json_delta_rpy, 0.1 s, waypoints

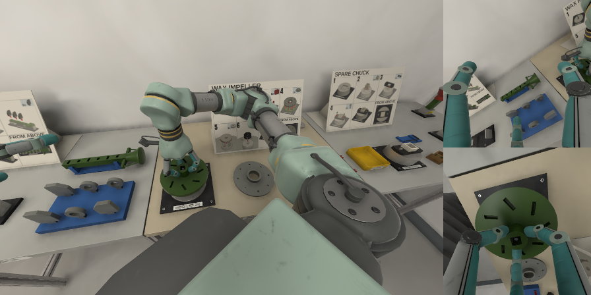R 401 -140 113, -1 0 -100, 30 -95 -1, 32, tips 0 -25 146, 19 11 145, -22 12 146. L 465 124 349, 73 -56 -40, -61 -79 0, 142, tips 0 82 147, 71 -41 147, -71 -41 147. Base. Head -40 46. Camera 88 -51 519, 54 -45 -72, -64 -77 0

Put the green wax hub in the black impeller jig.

{"right": {"position": {"x": -0.6, "y": -0.4, "z": -38.5}, "rotation": {"roll": 0.1, "pitch": -0.9, "yaw": 0.1}, "grip": 0.13, "thumb": {"thumb_x": 0.0, "thumb_y": 14.0, "thumb_z": -6.0}, "index": {"index_x": -13.8, "index_y": -7.1, "index_z": -6.8}, "middle": {"middle_x": 17.3, "middle_y": -12.6, "middle_z": -9.1}}, "left": {"position": {"x": 0.2, "y": -0.6, "z": 0.0}, "rotation": {"roll": 0.0, "pitch": -0.1, "yaw": 0.0}}, "base": {"forward": 0.7, "left": 0.3, "turn_left": 0.1}, "head": {"pan": 0.3, "tilt": 0.0}}
